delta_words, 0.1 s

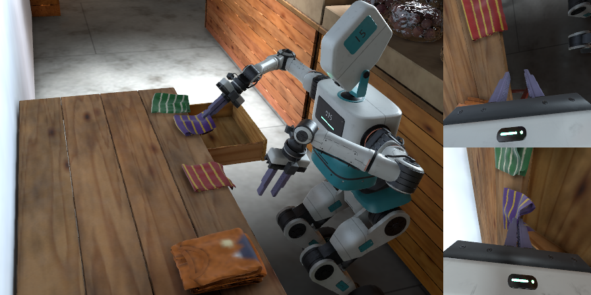R -9 1026 1868, -70 62 -36, 61 77 15, 4. L 202 983 1313, -32 94 11, 91 28 30, 40. Base. Camera 1864, 3 53 85, 100 -6 0

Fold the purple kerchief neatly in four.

R left 7 down 5 near 3 tipleft 1 open 2 B500500500
